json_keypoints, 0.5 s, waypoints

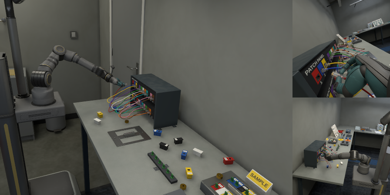R 597 -83 184, 86 -28 -43, -31 -95 0, 3, tips 15 27 90, 15 47 92, 5 38 53. Base. Camera -10 -1533 706, 44 82 -36, 89 -46 5
{"arm": {"points": [494.3, -49.2, 235.0, 600.9, -71.8, 183.5, 593.8, -93.6, 183.6], "thumb": [15.1, 27.2, 90.2], "index": [15.3, 47.4, 91.7], "middle": [5.5, 38.0, 52.7]}, "base": [0.0, 0.0, 0.000]}

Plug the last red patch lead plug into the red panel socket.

{"arm": {"points": [500.8, -49.2, 228.6, 606.4, -77.1, 177.9, 599.6, -95.9, 178.1], "thumb": [15.3, 34.5, 86.6], "index": [16.3, 40.4, 87.2], "middle": [5.5, 37.8, 52.8]}}
